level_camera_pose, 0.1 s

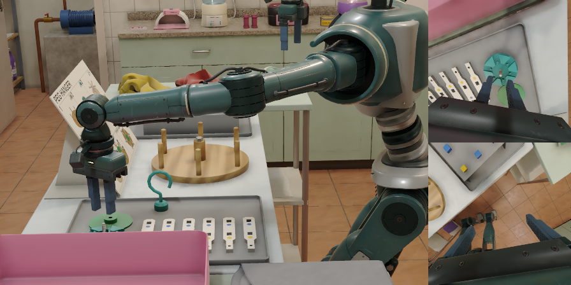R 225 422 2186, 0 100 0, 43 0 91, 110. L -251 604 1383, 1 100 0, -84 1 54, 30. Base. Camera 697, -1 32 95, 100 3 0
R556606796500600500543500591110 L437651596501600500416501554030 B500500500

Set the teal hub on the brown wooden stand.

L437652596501600500416501554030
